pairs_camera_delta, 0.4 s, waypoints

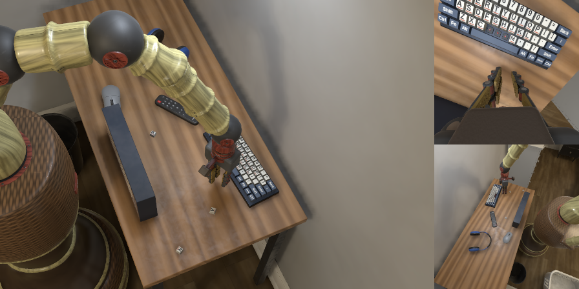R 8 103 1506, -5 51 86, 81 53 -26, 24. Base. Camera 1401, 5 -52 -85

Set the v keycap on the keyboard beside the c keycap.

position x=-17 y=+74 z=-30 rotation rx=+0.4 ry=-8.4 rz=-14.0 grip=-1 | base forward=+0 left=+0 turn_left=+0.0
